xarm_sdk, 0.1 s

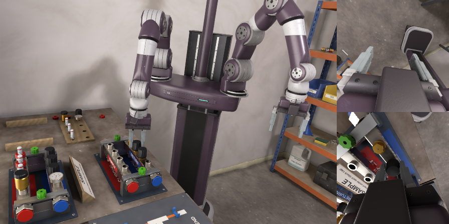R 418 -113 102, 0 0 -100, -46 89 0, 34. L 242 417 226, 0 0 -100, 0 -100 0, 94. Base. Camera 1235 276 600, -88 -30 -36, -35 93 10
right.set_servo_cartesian([418.5, -113.4, 102.3, 180.0, 0.1, -152.8])
right.set_gripper_position(308)
left.set_servo_cartesian([241.8, 417.4, 226.1, 179.8, 0.0, 0.0])
left.set_gripper_position(850)
base.move(0.0, 0.0, 0.0)

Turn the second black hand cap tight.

right.set_servo_cartesian([417.8, -114.0, 102.6, 180.0, 0.0, -152.3])
right.set_gripper_position(444)
left.set_servo_cartesian([241.8, 417.1, 226.2, 179.8, 0.0, 0.0])
